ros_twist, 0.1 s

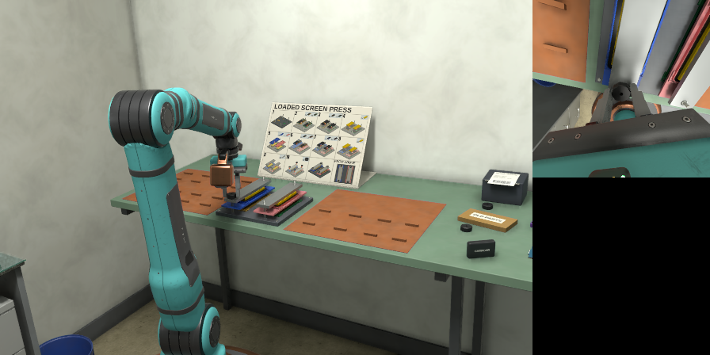R 497 -7 77, 0 0 -100, 13 -99 0, 31. Base. Camera -1101 -532 683, 92 23 -32, 22 -97 -7

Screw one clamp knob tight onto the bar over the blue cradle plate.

twist: {linear: {x: 0.000, y: 0.000, z: 0.000}, angular: {x: 0.01, y: 0.00, z: 0.69}}
gripper: {position: 0.046}
cmd_vel: {linear: {x: 0.000, y: 0.000}, angular: {z: 0.00}}
